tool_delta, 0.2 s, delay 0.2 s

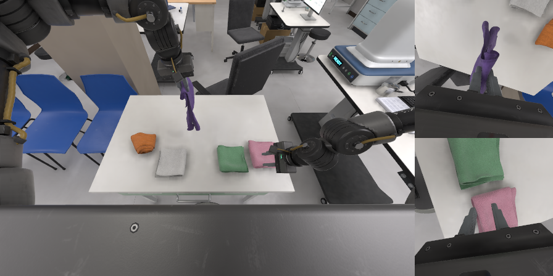R 251 549 239, -31 90 31, 0 -33 94, 34. L -92 361 462, 13 98 18, -99 14 -4, 12. Base. Camera 1432, 0 85 53, 100 0 0

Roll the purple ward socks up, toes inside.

R500500500 L500500500500500500494
